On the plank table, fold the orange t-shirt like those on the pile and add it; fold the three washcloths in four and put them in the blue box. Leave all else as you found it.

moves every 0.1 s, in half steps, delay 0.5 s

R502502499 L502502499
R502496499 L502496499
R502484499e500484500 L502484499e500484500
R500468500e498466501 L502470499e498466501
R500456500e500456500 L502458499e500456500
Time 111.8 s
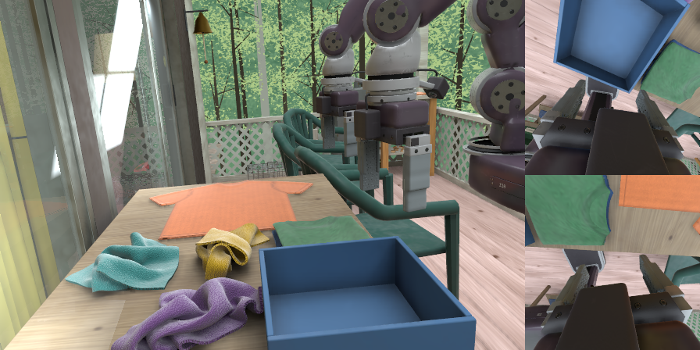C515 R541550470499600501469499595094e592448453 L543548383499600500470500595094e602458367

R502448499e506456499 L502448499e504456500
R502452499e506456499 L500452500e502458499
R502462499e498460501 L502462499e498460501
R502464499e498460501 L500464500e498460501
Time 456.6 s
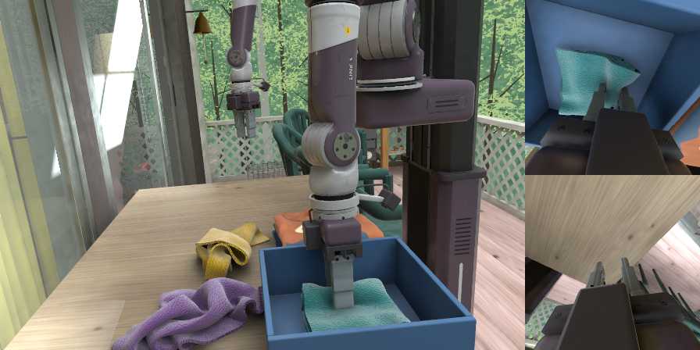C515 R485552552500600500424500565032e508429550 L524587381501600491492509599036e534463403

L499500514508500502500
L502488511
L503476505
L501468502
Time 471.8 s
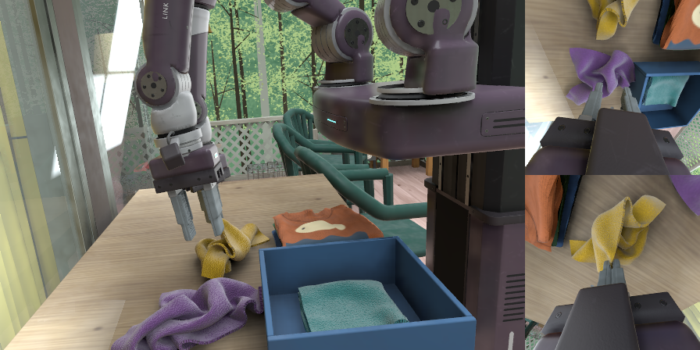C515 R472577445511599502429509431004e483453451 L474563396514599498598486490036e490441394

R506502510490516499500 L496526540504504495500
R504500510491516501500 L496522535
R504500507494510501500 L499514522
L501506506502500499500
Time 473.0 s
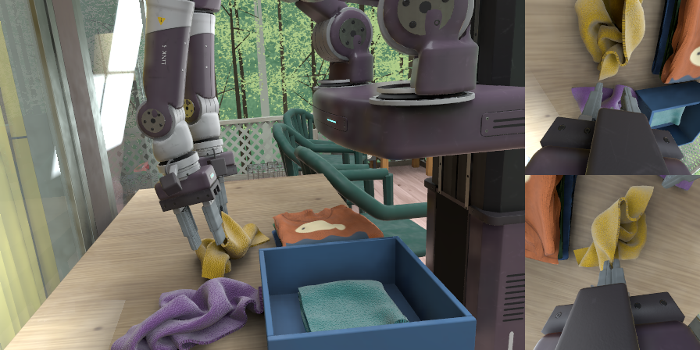C515 R474577450510598485413501450004e483452463 L472574414521598502596479484036e485454405

L499514503496498490500
L494526506493496481500
L493532507493496476500
L494532506493496476497
L494530506494494478500
L494530506495494480500
L498526504497496488500
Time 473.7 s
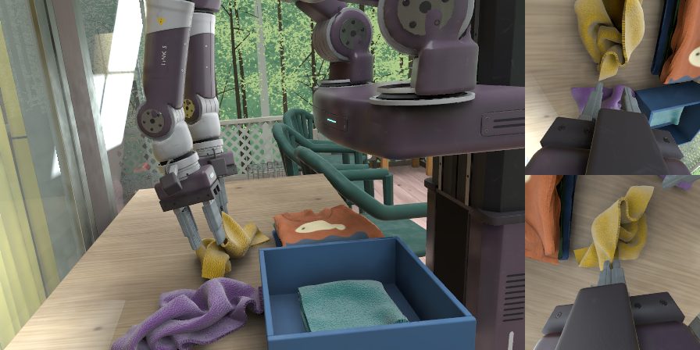C515 R474577450510598485413501450004e483452463 L472575414524597501596476485036e484456406

L501520502
L503516501500500500500
L503516501
L503516501
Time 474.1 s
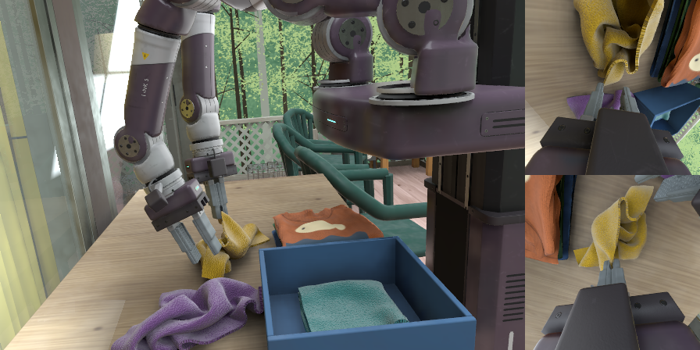C515 R474577450510598485413501450004e483452463 L470582415541591496591459490033e479469408

L504516500
hold
L502504499
hold
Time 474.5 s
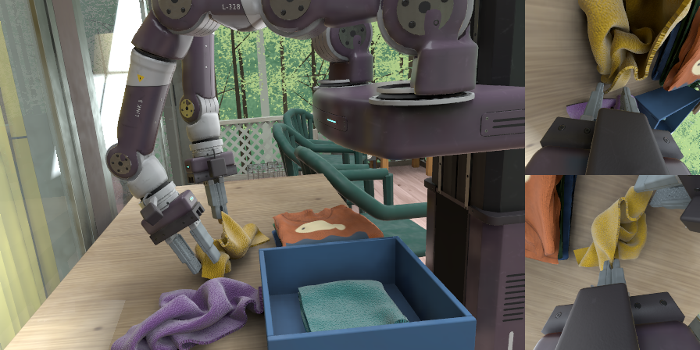C515 R474577450510598485413501450004e483452463 L470586416547588496588453492033e478477408

hold
hold
hold
L501502497
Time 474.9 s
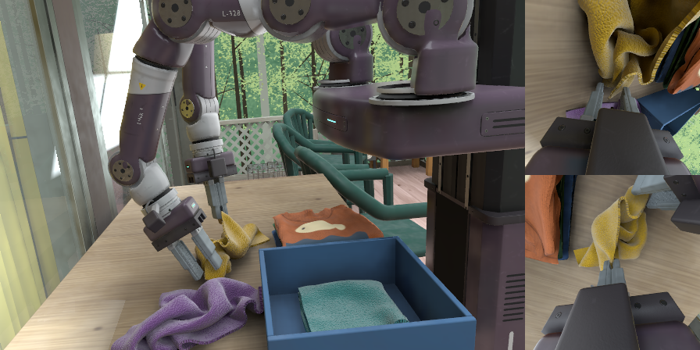C515 R474577450510598485413501450004e483452463 L470589416547588496588453492033e478479408

L501504494
L500506493
L500506493
L502506492
L503504493
L507502496
L510502496
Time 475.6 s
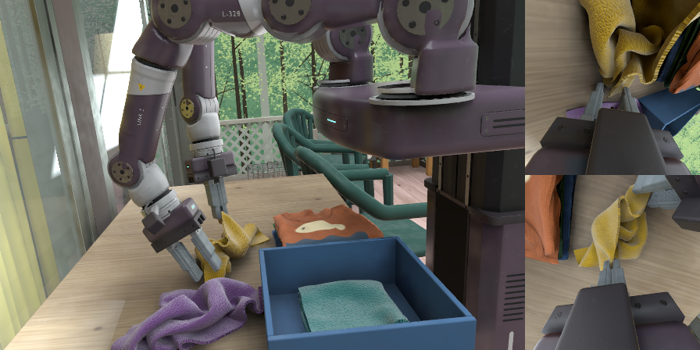C515 R474577450510598485413501450004e483452463 L470589415546588496588453492033e478480408

L512502497
L513500499
hold
hold
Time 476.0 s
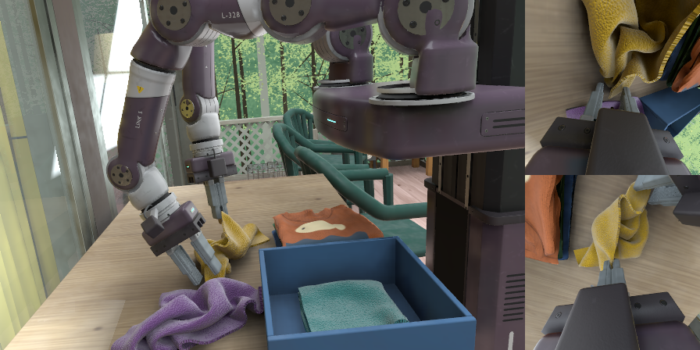C515 R474577450510598485413501450004e483452463 L470590414546588496588453492033e477480407

hold
hold
hold
L502504499
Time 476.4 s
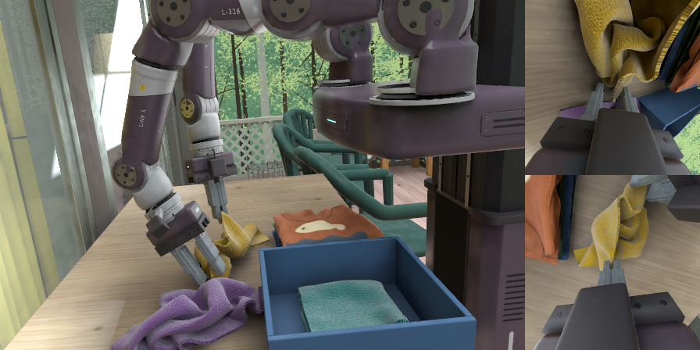C515 R474577450510598485413501450004e483452463 L472590413546589496588453492033e477479407

hold
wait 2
L502500499500500500494
hold
hold
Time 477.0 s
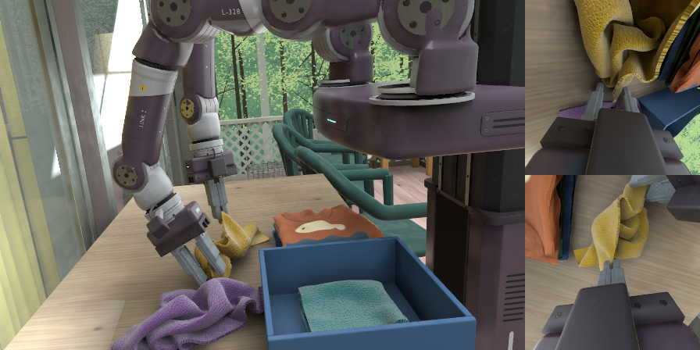C515 R474577450510598485413501450004e483452463 L472590413546588496588453492033e477479407

hold
L503500501500500500496
hold
hold
L502502499
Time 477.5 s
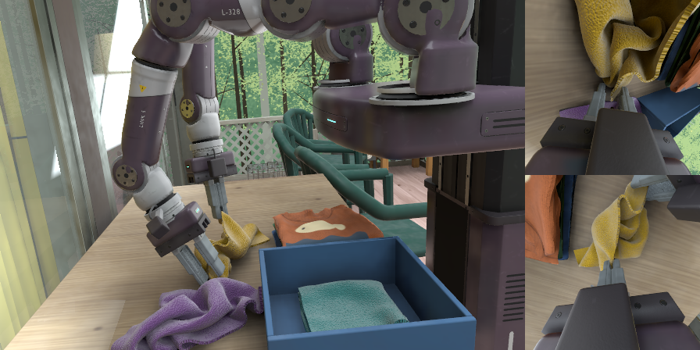C515 R474577450510598485413501450004e483452463 L472590413547588496588453492027e477479407

L503502498500500500494
hold
hold
L502500499
L502500499500500500496
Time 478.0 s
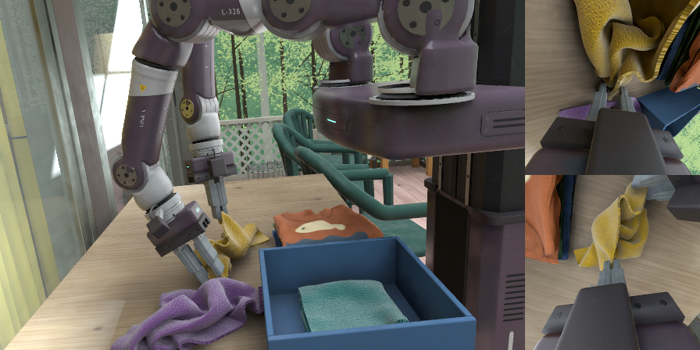C515 R474577450510598485413501450004e483452463 L472590413547588496588453492023e477479407

hold
hold
L503500501
L504500500501500502496
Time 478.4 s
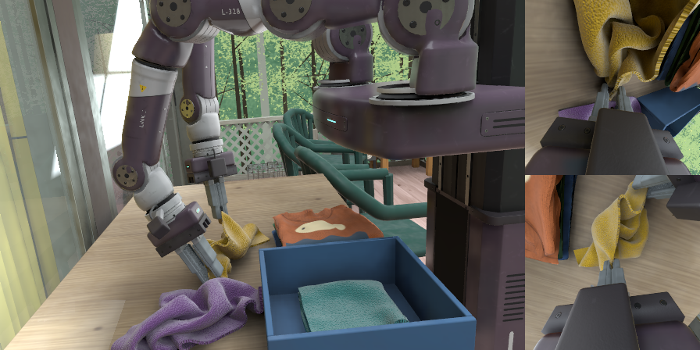C515 R474577450510598485413501450004e483452463 L473590413547588496588453492017e477479407

hold
hold
hold
L502500499500500500497
hold
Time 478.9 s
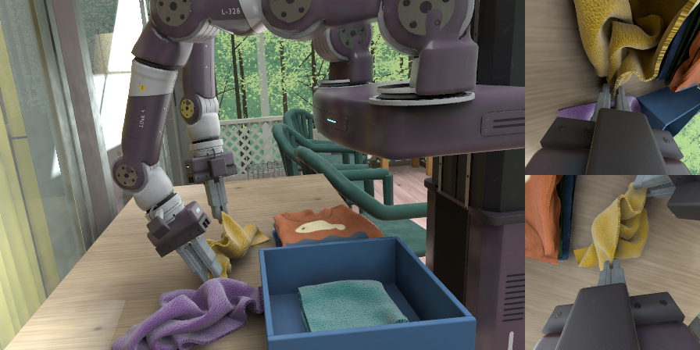C515 R474577450510598485413501450004e483452463 L473590413547588496588453492013e477479406

hold
hold
hold
L502500499500500500490
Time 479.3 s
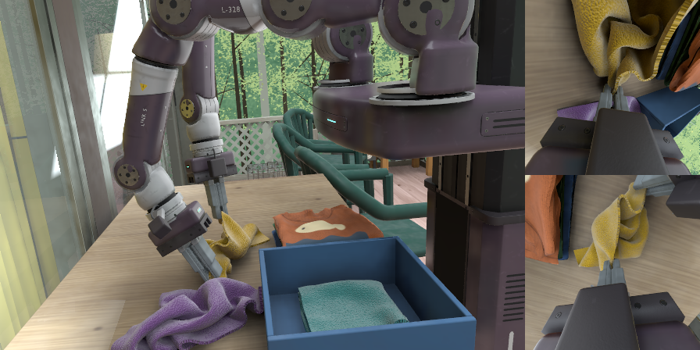C515 R474577450510598485413501450004e483452463 L473590413546589496588454492008e477478406

L503500498
hold
hold
hold
hold
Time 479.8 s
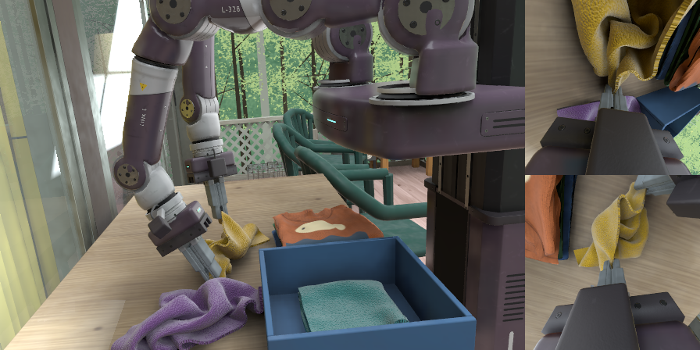C515 R474577450510598485413501450004e483452463 L473590413546589496588453492005e477478406

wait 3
R499498503502504499500 L501492502500500504500
R499494506504508500500 L499480503501498509500
R499494506504508500500 L499476503500496512500
R497494507504508500500 L500476500501496513500
R497494507504508500500 L500478500501498513500
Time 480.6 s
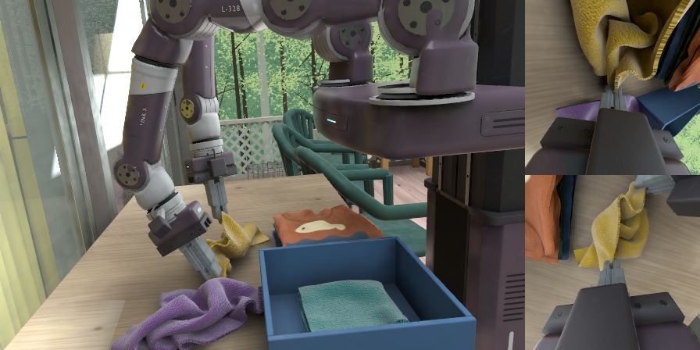C515 R474577450510598485413501450004e483452463 L473590412546588496588453492004e477478406

R497492507504510500500 L501476502500498512500
R496490512506512499500 L499472503500496512500
R492486517507512500500 L495470503501494513500
R491484520508514502500 L495468503501494513500
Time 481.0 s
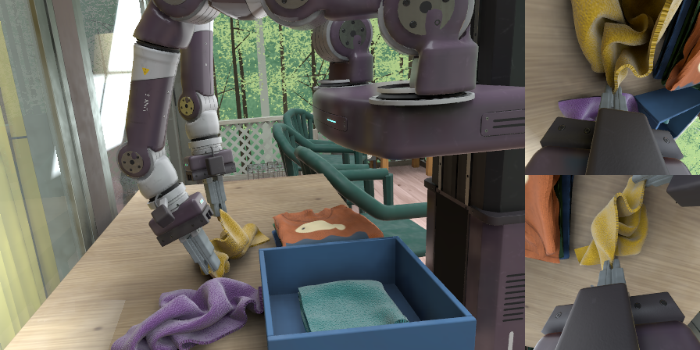C515 R473576451510599487411503454004e483451463 L473586413540592497591460493004e478472406

R491484520508514502500 L495468503499494514500
R493486519507514500500 L495468503499494514500
R491486520507514500500 L495466503499494514500
R491484520507514500500 L495466503499494514500
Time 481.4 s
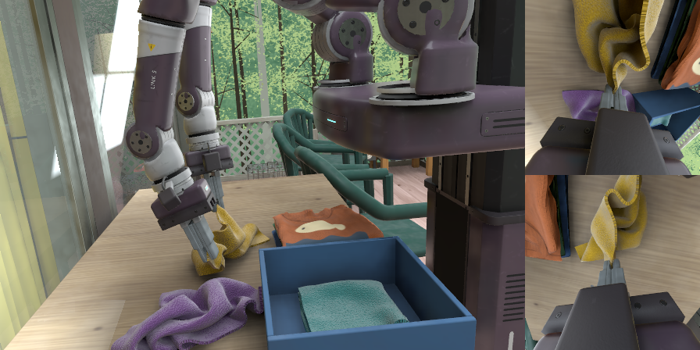C515 R472573453510599490408505461004e482449463 L472580413531595499595469495004e481463406

R491482520507514500500 L495466503498496513500
R490474518506512501500 L494462501499496510500
R492464517506510501500 L492458502498496508500
R489458516504510502500 L492458502500496507500
